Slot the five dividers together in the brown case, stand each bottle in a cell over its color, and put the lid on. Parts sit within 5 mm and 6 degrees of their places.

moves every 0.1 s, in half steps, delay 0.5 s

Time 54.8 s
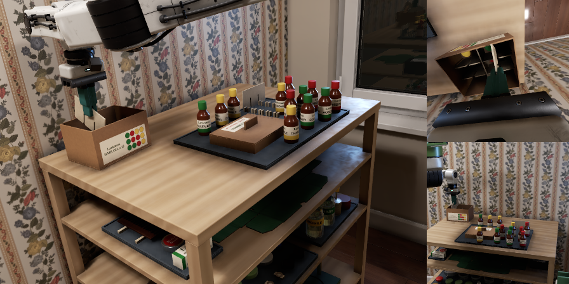C522 R416572485497600504434501425002e462510413

R498468500486516489500
R498478498477528483500
R496486497471534480500
R496486497471534480500
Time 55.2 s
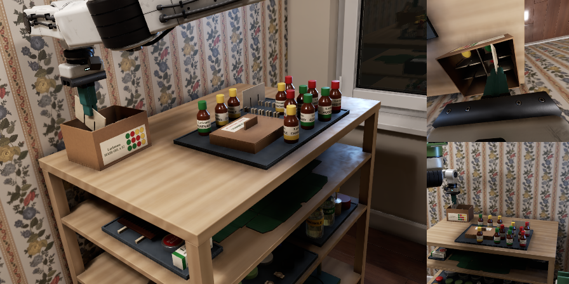C522 R416572485498600503434501425002e462510414

R496488499473532480500
R496490497479526484500
R498492500487514491500
hold
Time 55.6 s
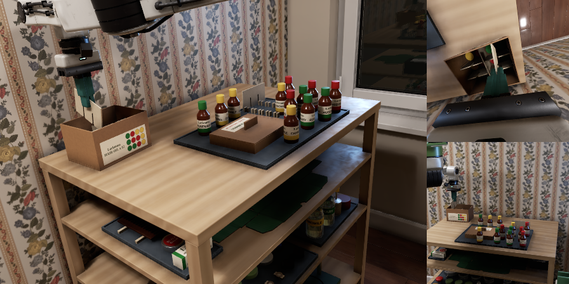C522 R416566485505600494426500433002e462504422

hold
R500500498
hold
hold
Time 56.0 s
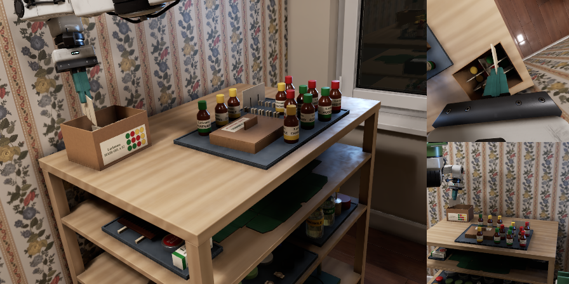C522 R415564484515595474413501451002e464500442

R500500500
hold
hold
hold
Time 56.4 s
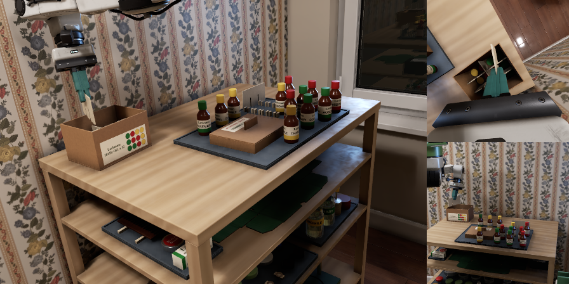C522 R415563484516595472412501453002e465499444

Re500492500
hold
R500502500
R500516500502500502500
R502528500502498502500
R502528500502490502500
R502524500502482500500
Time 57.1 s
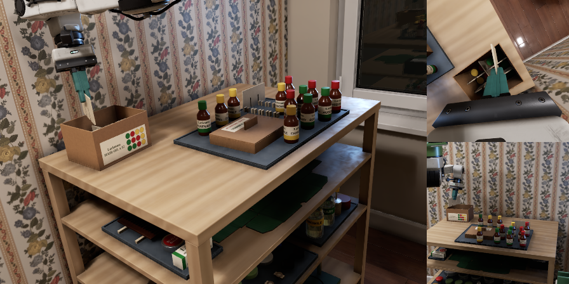C522 R415563484516595472412501453002e465499444

R502518500500472500500
R502514500500466500500
R502512502500464500500
R502512500500466500500
